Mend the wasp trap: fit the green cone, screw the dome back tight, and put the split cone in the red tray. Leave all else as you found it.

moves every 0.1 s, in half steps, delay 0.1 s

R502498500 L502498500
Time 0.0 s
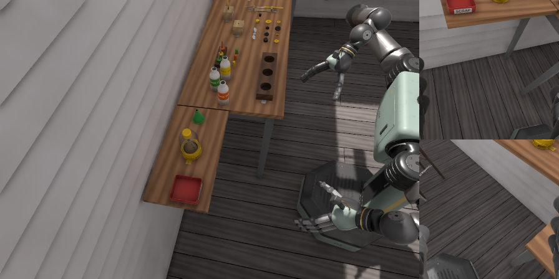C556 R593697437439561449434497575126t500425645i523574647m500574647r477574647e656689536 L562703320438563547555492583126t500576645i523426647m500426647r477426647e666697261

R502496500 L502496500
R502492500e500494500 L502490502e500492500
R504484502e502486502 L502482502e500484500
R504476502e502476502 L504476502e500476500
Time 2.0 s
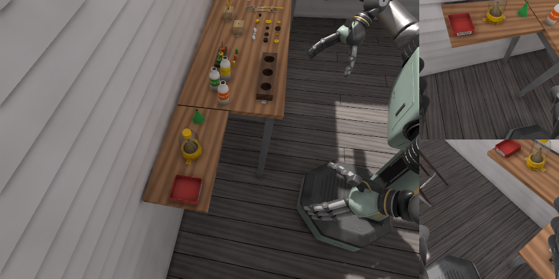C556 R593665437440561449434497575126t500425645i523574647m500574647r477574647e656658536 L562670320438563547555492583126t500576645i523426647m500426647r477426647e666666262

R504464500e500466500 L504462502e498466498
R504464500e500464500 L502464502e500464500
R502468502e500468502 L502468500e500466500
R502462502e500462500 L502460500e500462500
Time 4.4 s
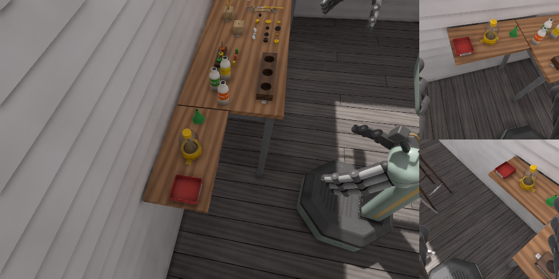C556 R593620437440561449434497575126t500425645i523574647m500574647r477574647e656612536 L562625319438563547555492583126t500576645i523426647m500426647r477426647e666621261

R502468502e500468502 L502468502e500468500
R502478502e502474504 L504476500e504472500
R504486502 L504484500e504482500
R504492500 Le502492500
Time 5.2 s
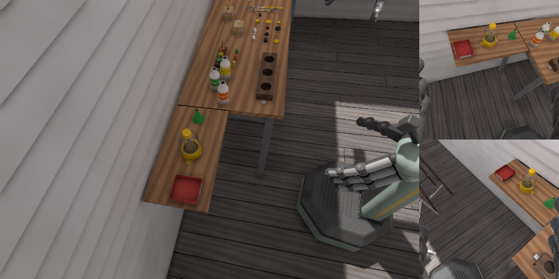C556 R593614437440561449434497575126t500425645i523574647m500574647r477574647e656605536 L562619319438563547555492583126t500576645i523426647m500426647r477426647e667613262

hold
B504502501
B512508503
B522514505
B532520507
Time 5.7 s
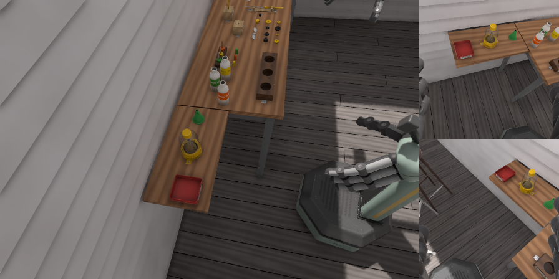C556 R592613437439560448433497575126t500425645i523574647m500574647r477574647e653605535 L561618319437563547554492584126t500576645i523426647m500426647r477426647e664613261

B540525509
B547530510
B551533511
B554535512
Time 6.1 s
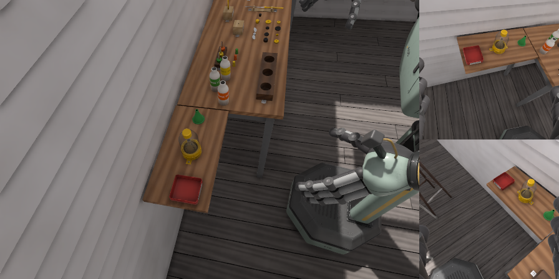C556 R571613430441561447432497573126t500425645i523574647m500574647r477574647e630605531 L543618312436563545552492585126t500576645i523426647m500426647r477426647e649613256

B555536513
B554535512
B550532511
B548530511
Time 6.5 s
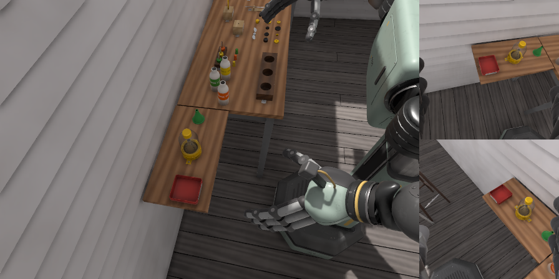C556 R541614419443561445429497570126t500425645i523574647m500574647r477574647e598605522 L518619300435563543549492587126t500576645i523426647m500426647r477426647e627613249

B542527510
B534522507
B524515505
B515509503
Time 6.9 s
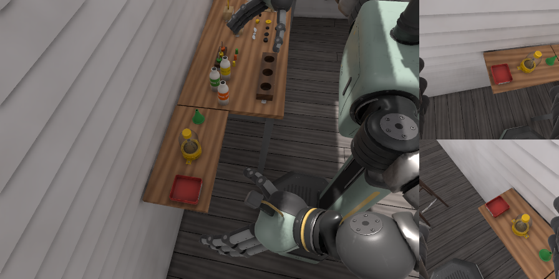C556 R519614410445561443427498568126t500425645i523574647m500574647r477574647e574604515 L499619290434563541547492588126t500576645i523426647m500426647r477426647e610613243

hold
hold
hold
hold
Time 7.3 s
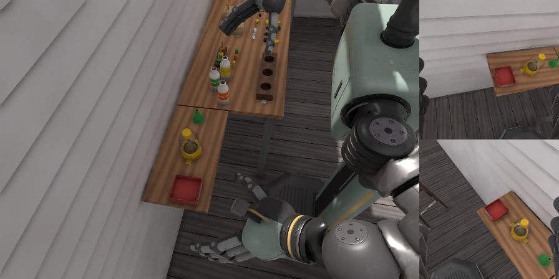C556 R516613409445561443427497568126t500425645i523574647m500574647r477574647e569604514 L497618289433563541546492588126t500576645i523426647m500426647r477426647e607614242

hold
hold
hold
hold
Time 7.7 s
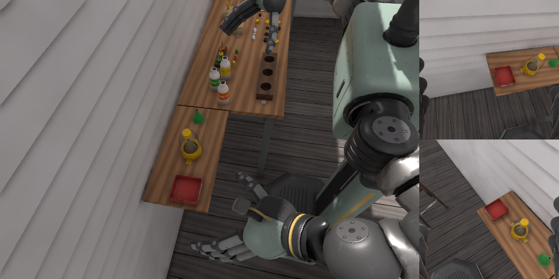C556 R515614409445561443427497568126t500425645i523574647m500574647r477574647e568605514 L496619289434563541546492588126t500576645i523426647m500426647r477426647e606613241

hold
hold
E498504
E490524
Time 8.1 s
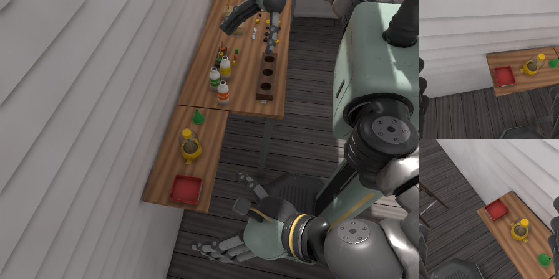C556 R516613409445561443427497568126t500425645i523574647m500574647r477574647e568604514 L497618289433563540546492588126t500576645i523426647m500426647r477426647e606613241

E476555
E463585
E456600
E459595
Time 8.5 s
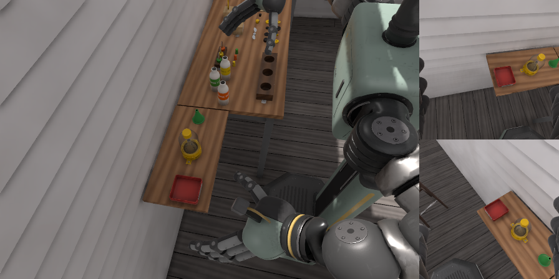C556 R515613409445561443427497568126t500425645i523574647m500574647r477574647e568605514 L496619289434563541546492588126t500576645i523426647m500426647r477426647e606613241

E470569
hold
hold
hold
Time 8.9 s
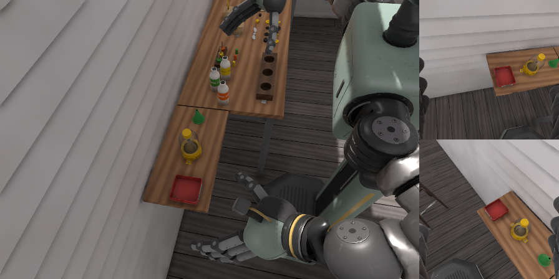C556 R516613409445561443427497568126t500425645i523574647m500574647r477574647e568605514 L497619289434563540546492588126t500576645i523426647m500426647r477426647e606613241

hold
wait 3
Li500498499r500498499
Li500490495r500490495
Li500486493r500486493
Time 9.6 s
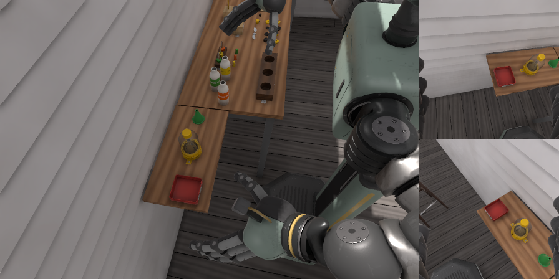C556 R516613409445561443427497568126t500425645i523574647m500574647r477574647e568605514 L497619289434563541546492588126t500576645i523426646m500426647r477426646e606613241

Li500480489r500480489
Li500484491r500484491
Li500487491r500487491
Li500491492r500491492
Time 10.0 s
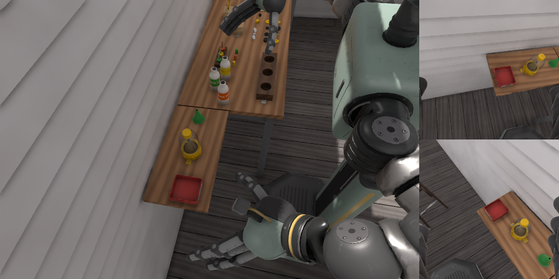C556 R515613409445561443427497568126t500425645i523574647m500574647r477574647e568605514 L496619289434563541546492588126t500576645i523407637m500426647r477407637e606613241

hold
hold
Rr500503499
Rr500511495 Li500499500r500499500
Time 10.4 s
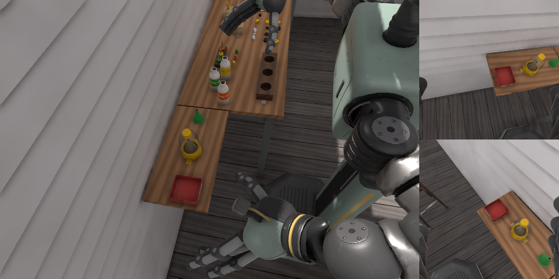C556 R515613409445561443427497568126t500425645i523574647m500574647r477574647e568605514 L496619289434563541546492588126t500576645i523399630m500426647r477399630e606613241

Rr500517491
Rr500519489
Rr500514491
Rr500512491
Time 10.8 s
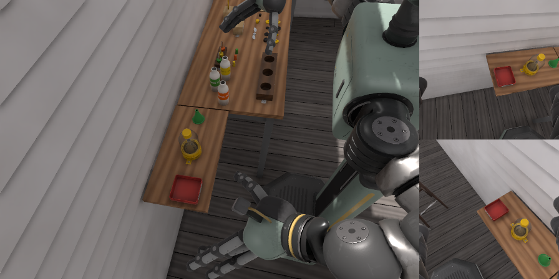C556 R515613409445561443427497568126t500425645i523574647m500574647r477588640e568605514 L496619289434563541546492588126t500576645i523397629m500426647r477397629e606613241

Rr500509493
hold
Rr500504497
R496500499494508491500t500504500i500496500m500496500e500492500 L496512509t500496500m500504500
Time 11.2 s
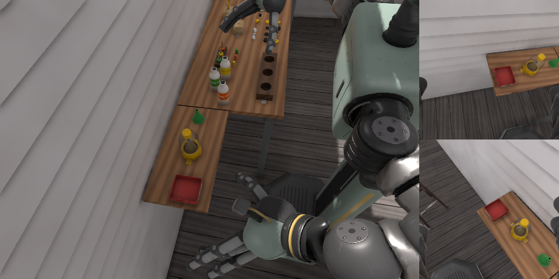C556 R515613409445561443427497568126t500424645i523574647m500574647r477601631e568605514 L496619289434563541546492588126t500576645i523398629m500426647r477398629e606613241

R485502495483518477500t500507500i500493500m500493500e497486494 L488534521498498498500t500493500m500508500
R474506491470532461500t500510500i500490500m500490500e486492490 L476558533497496496500t500490500m500510500
R463508489462542448500t500511500i500490500m500490500e483488487 L465578541495494495500t500489500m500510500
R457512486458550441500t500510500i500489500m500489500e477488484 L462588546495494495500t500491500m500510500
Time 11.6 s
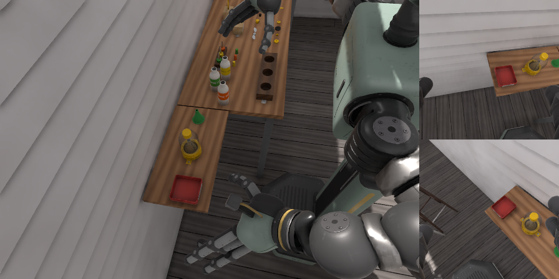C556 R513614408447562443434512574121t500429645i523568647m500568647r477603629e567603512 L494624292434564539545492589121t500571645i523398629m500432647r477398629e603614240

R457516488460552440500t500508500i500489500m500489500e467496478 L462588548495494495500t500492500m500511500
R468514490471542453500t500506499i500489499m500489499 L473568540t500494500m500511500
R485508495485524474500t500506499i500489499m500489499 L488534521498498498500t500494499m500511500
R498502498492512489500t500506500i500489500m500489500 L500514508t500494499m500511500
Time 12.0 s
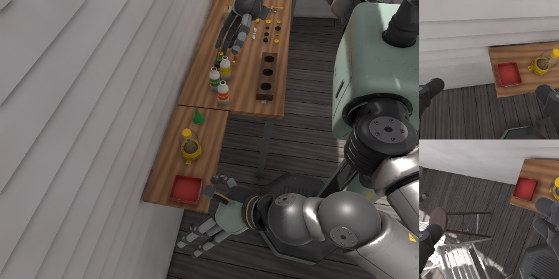C556 R503618404454567442482557580095t500441646i523554647m500554647r477603629e561602508 L485644302435568534541494591096t500559646i523398629m500446647r477398629e593613238

R502500500495508493500t500508500i500489500m500489500 L503508507500498500500t500493499m500511500
R500502500495508493500t500509500i500494500m500494500 L502510508t500492500m500512500e481514498
R496504501496508491500t500510500i500495500m500495500 L496512509t500491500m500512500e473526495
R494504499496508491500t500510499i500496500m500496500 L491512508t500491500m500512500e471526495
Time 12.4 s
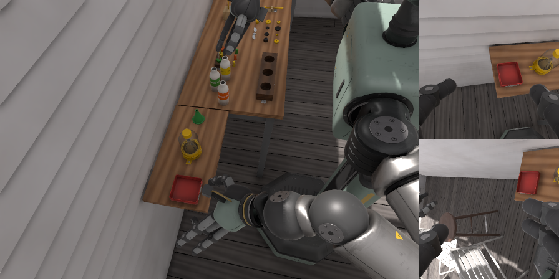C556 R502618404455568442492562578076t500448645i523542646m500542646r477603629e559602507 L485647304435568533540494591076t500553645i523398629m500459647r477398629e590614237

R494502499494508491500t500510499 L493512505500498498500t500491500m500505500e464536495
R498502498495508493500t500501500i500496500m500496500r500499501e504496499 L499512504t500491500m500505500e459558500
R498502500495508493500t500511499i500489499m500489499r500496504 L502512508t500491500m500504500e449570500
R498498500495508493500t500502500i500500501m500500501r500500499e502490500 L498506511498500500500t500490500e445560500
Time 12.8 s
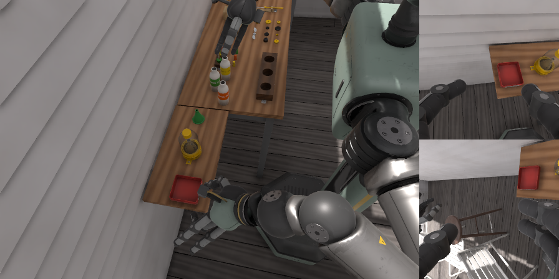C556 R500620403456569442502565576063t500457645i523538646m500538646r477602629e559602507 L483651305436569533539493592058t500543645i523398629m500468647r477398629e583623236

R498504500494506491500t500506500i500498500m500498500r500500499 L498510509t500489500e454548505
R496502501494506491500t500499500i500505500m500505500r500503498 L496508509t500497499m500507498e459536508
R496504501496508491500r500502498 L498510509498498498500t500489497i500503502m500519494r500503502e466532504
R489508498493516483500i500503500m500503500r500504496 L491522516t500498500i500500499m500499500r500500499e463524507
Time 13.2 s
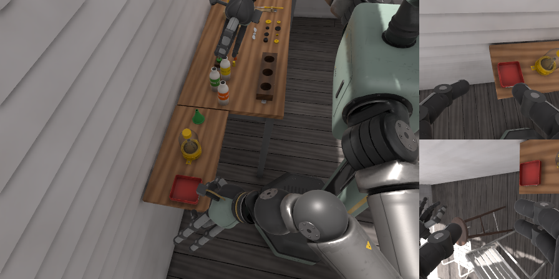C556 R499620403458569442510568573056t500462645i523535647m500535647r477599632e559601507 L482653306436569532539494592043t500533645i523398629m500472647r477398629e574635237

R476518492481534465500r500502498 L479552530495496497500t500497500i500499499r500499499e462502501
R463528489474550450500 L469572543495496497500t500500501m500490503e463464499
R459536488473558442500e466498472 L463586550495494495500m500495501e451448497
R459542489474562440500e472490473 L461590550497494494500
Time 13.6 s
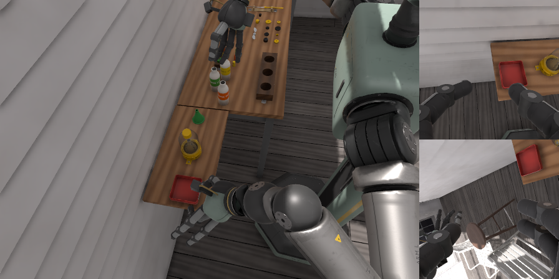C556 R494624401461572443542569559060t500460645i523538647m500538647r477603629e553602503 L477663312436571529537496593039t500530644i523397629m500474646r477397629e566634238

R461542489477564441500 L463588550497494496500
R463544489479564443500e465506468 L466590547495494497500
R466548490479566443500e469500467 L464588548495494495500
R466552492481568443500e467504464 L463590552495494495500e387460550
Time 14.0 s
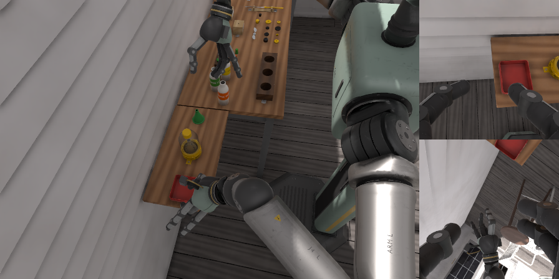C556 R484634398469578446587546516060t500460645i523538647m500538647r477603629e547601496 L468683322438575524533497594040t500530645i523397629m500472647r477397629e551623241

R466554494486568446500e469504465 L463588552497494496500e394486555
R468560494487572445500e470502463 L467586551497496496500e403502557
R470558493488572447500e468510461 L471566540497496496500e421504556
R475558495490572449500e470508463 L483546530e445504543
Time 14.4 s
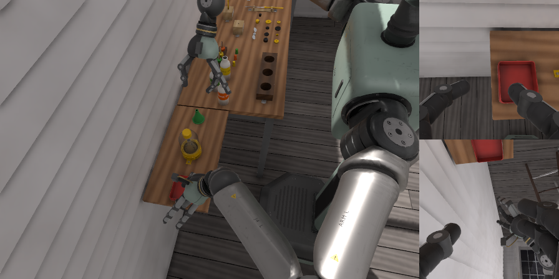C556 R476647396476584451593505463060t500460645i523538647m500538647r477603629e540602489 L460703332440578518529500596040t500530645i523397629m500472647r477397629e528618252

R477562496493576451500e472506461 L493524518
R479558498495576454500e471508457
R482562499497578454500e474510458 L504496501500500500500
R482562501500578455500e476508458 L504496501
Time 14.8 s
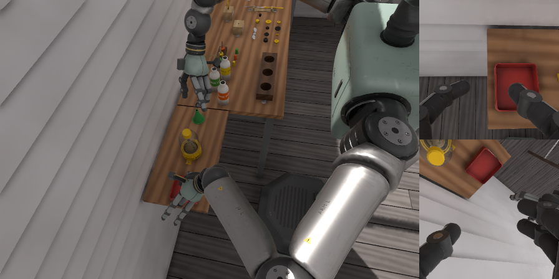C556 R470660395482589458555473421060t500460645i523538647m500538647r477603629e534604481 L457709336441579517527500596040t500530645i523397629m500472647r477397629e521618257

R483564505500580459500e475508454
R485564507503580461500e477512456
R487562509503582463500e479510455
R489562508505584464500e481504453
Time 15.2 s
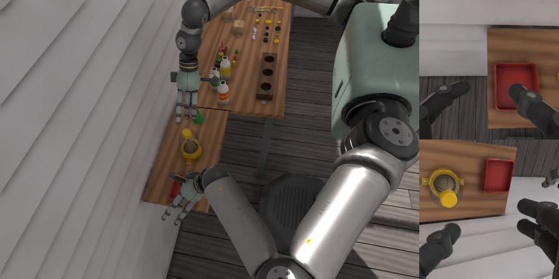C556 R466673396488593465500465406060t500460645i523538647m500538647r477603629e529605472 L457709336441579517527500596040t500530645i523397629m500472647r477397629e521618257

R490556510508584470500e481512453
R492556514509586472500e480516449
R493556516511586473500e482520450
R493554518512586477500e484516448
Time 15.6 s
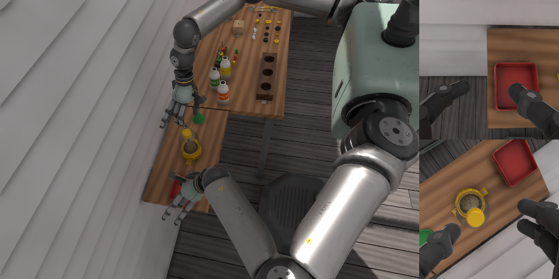C556 R463688398494597477431480431060t500460645i523538647m500538647r477603629e525608462 L457709335441579517527500596040t500530645i523397629m500472647r477397629e521618257

R496552519513586481500e486514450
R494548522515588485500e489518451
R496542521514588489500e491524453
R498538521515584491500
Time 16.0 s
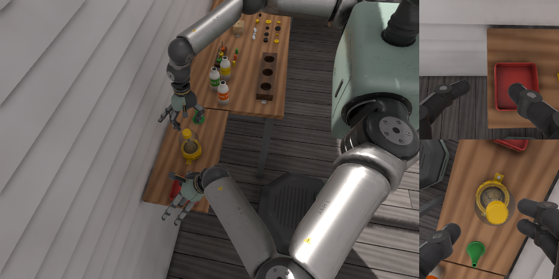C556 R461699402498599489401496486060t500460645i523538647m500538647r477603629e522611453 L457709336441579517527500596040t500530645i523397629m500472647r477397629e521618257

R498526519513568493500
R498518513509548496500
R502510508506524499500
hold
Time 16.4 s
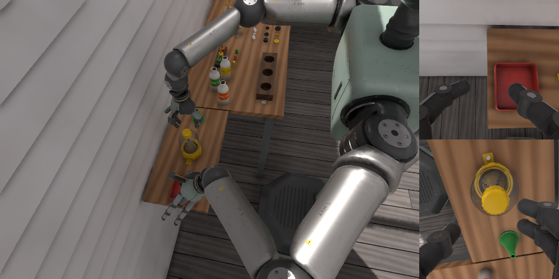C556 R460706406500600499407501537060t500460645i523538647m500538647r477603629e521617445 L457709336441579517527500596040t500530645i523397629m500472647r477397629e521619257

hold
hold
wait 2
R506496501 L504496501
hold
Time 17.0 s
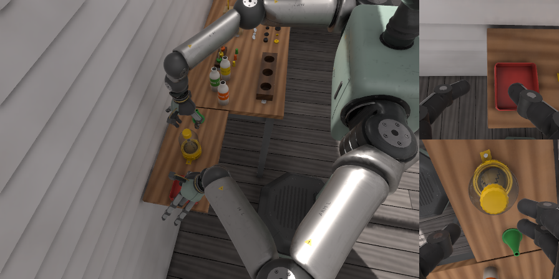C556 R460706406500600500408500540060t500460645i523538647m500538647r477603629e521617445 L457709336441579517527500596040t500530645i523397629m500472647r477397629e521619257

R505496503
hold
hold
R500508502500508500500t500502500i500498500m500498500
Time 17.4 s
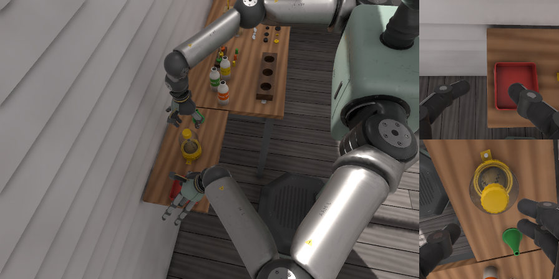C556 R460706406500600500408500539060t500460645i523538647m500538647r477603629e521617445 L457709336441579517527500596040t500530645i523397629m500472647r477397629e521619257

R498516500500518500500t500501500i500499500m500499500
R494526499500526500500t500508499i500494499m500494499r500498502
R491532498500532502500t500501500i500499500m500499500r500500501
R496538499500534502500t500504500i500497500m500497500
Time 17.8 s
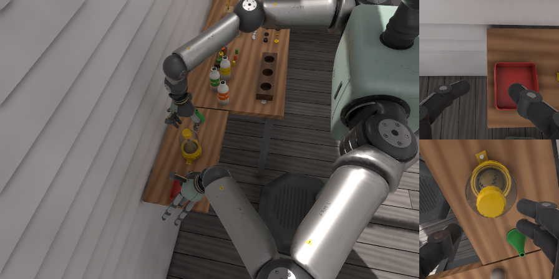C556 R459710406501600500414500550057t500462644i523536646m500536646r477603629e521620442 L457709336441579517527500596040t500530645i523397629m500472647r477397629e521619257

R498538500498534500500t500508499i500494499m500494499r500498502
R500534500498528500500t500501500i500499500m500499500r500500499
R502526502500520500500t500505500i500496500m500496500r500500499
R505514503t500498501i500502501m500502501r500502498
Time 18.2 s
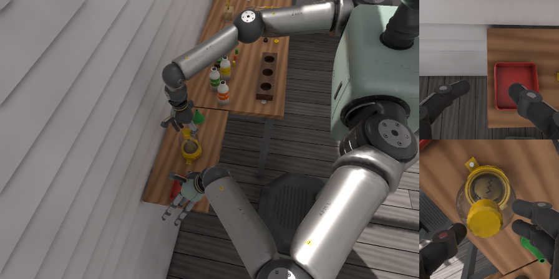C556 R457718405500600500428501569046t500468644i523531646m500531646r477601631e521627439 L457709336441579517527500596040t500530645i523397629m500472647r477397629e521619257

R507502503500504502500t500498501r500504496
Rr500504496
hold
R504498501t500502500i500498500m500498500r500503497
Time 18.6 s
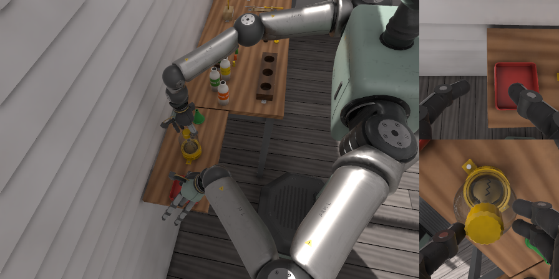C556 R457720405500600500432500573049t500466645i523533647m500533647r477600632e521629440 L457709336441579517527500596040t500530645i523397629m500472647r477397629e521619257

R506500499t500505500i500495500m500495500 L502498502
R507500497e500512490
R508498498t500505500i500495500m500495500e500512490
Rt500505500i500495500m500495500e498506490
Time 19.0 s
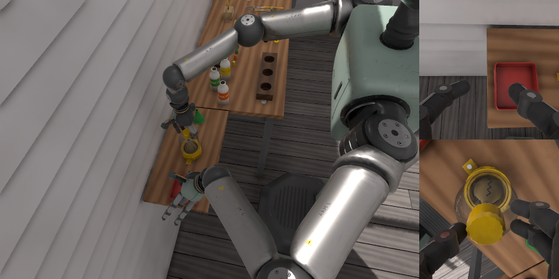C556 R458720405500600500431500573043t500469645i523530647m500529647r477599633e521630439 L457709336441579517527500596040t500530645i523397629m500472647r477397629e521619257

Rt500505500i500495500m500495500
Rt500505500i500495500m500495500
Rt500505500i500495500m500495500
Rt500500499i500495500m500495500
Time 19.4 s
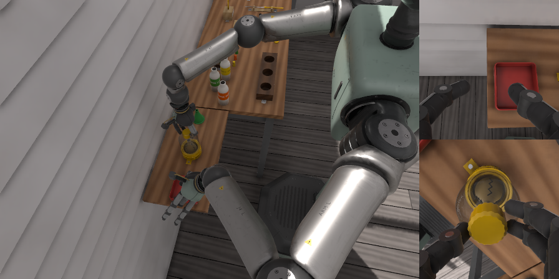C556 R458720405500600500431500573033t500473645i523524647m500524647r477599633e521631439 L457709336441579517527500596040t500530645i523397629m500472647r477397629e521619257

Rt500499500i500495500m500499500
Ri500495500
Ri500495500m500500499
Rt500505499i500497499m500495499
Rt500516495i500490496m500487496r500501499
R506498501500498500500t500525490i500483492m500480493r500498502
R504498501500492500500t500525490i500482493m500480493r500495504
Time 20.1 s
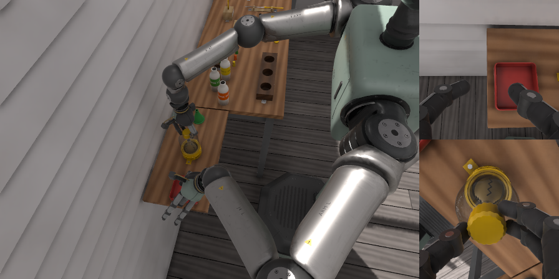C556 R458720405500600500431500573031t500474645i523518647m500522647r477599633e521630439 L457709336441579517527500596040t500530645i523397629m500472647r477397629e521619257

R504498501500482500500t500518493i500487495m500484495r500494505
R502498502500462500500t500520492i500486494m500483494r500494504
R502496502500440500500t500523491i500484493m500481493r500495503
R500496502500418500500t500525489i500482492m500479492r500497502
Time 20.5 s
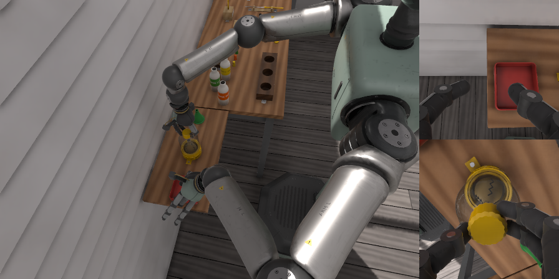C556 R458720405500600500421500562029t500475644i523517646m500522646r477592638e521630438 L457709336441579517527500596040t500530645i523397629m500472647r477397629e521619257

R500496502498402500500t500525490
R500496500498394500500i500482493
R502496500498392500500t500522491i500484494m500480493e497480484
R502496498500390500500t500525490i500482493m500478492
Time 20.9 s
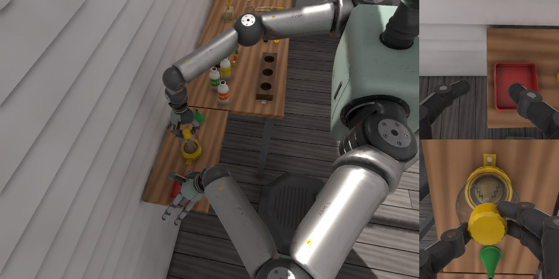C556 R457720405500600500400500509029t500475644i523516646m500522646r477586642e521627437 L457709336441579517527500596040t500530645i523397629m500472647r477397629e521619257

R504496497500392500500
R506496497500392500500
R506496497498392500500
R507496497498392500500
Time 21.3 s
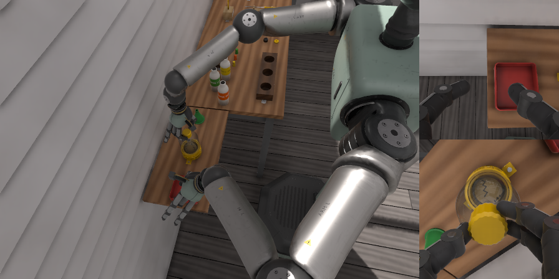C556 R455720404500600500432500427029t500476644i523516646m500522646r477587642e520623435 L457709336441579517527500596040t500530645i523397629m500472647r477397629e521619257

R509496496500392500500e501492484
R511496496500392500500e499506486
R511496496500392500500e500510488
R513496495500392500500e502508489
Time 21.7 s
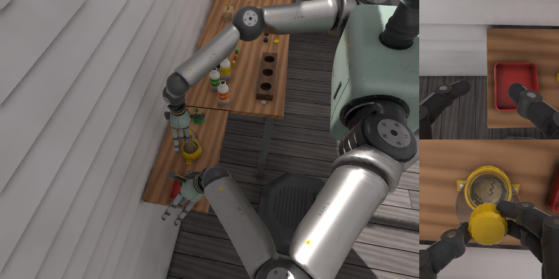C556 R455720403500600500505500400029t500476644i523516646m500522647r477587642e520620434 L457709336441579517527500596040t500530645i523397629m500472647r477397629e521619257

R514496497500392500500e500502490
R514496499500392500500e500498492
R516496499500392500500e497502496
R516496501500394500500e500502498
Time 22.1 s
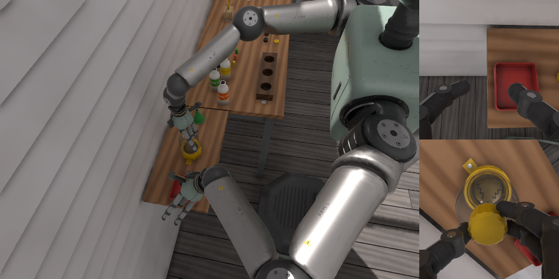C556 R456719402500600500576500435029t500475644i523516646m500522647r477587642e520619434 L457709336441579517527500596040t500530645i523397629m500472647r477397629e521619257

R515496503500394500500e500500498
R515496505500394500500e498498500
R515496505500392500500e500504500
R514496508500392500500e498504502
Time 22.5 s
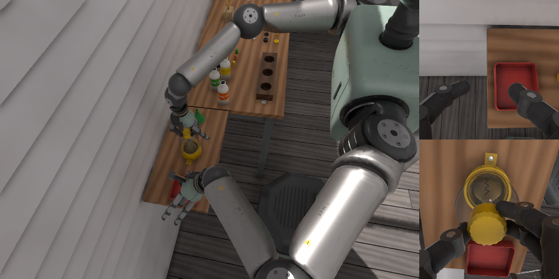C556 R457719402500600500600500509029t500475645i523516646m500521646r477587641e520618435 L457709336441579517527500596040t500530645i523397629m500472647r477397629e521619257

R512496508500394500500e498500500
R512496508500394500500e498500500
R510496508498394500500e500502502
R508496509498392500500e500498500
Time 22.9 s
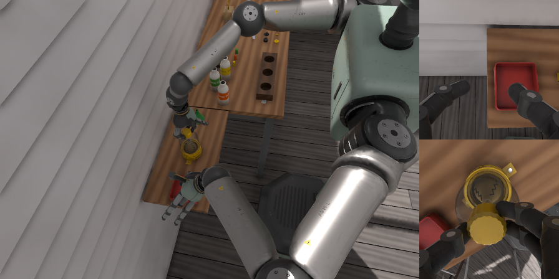C556 R458719403500600500563500578028t500475645i523516646m500521646r477587641e521618437 L457709336441579517527500596040t500530645i523397629m500472647r477397629e521619257

R508496509500390500500e497498496
R507496507500392502500e501492494
R505496507498392500500e500484492
R505496507498394500500e502478489
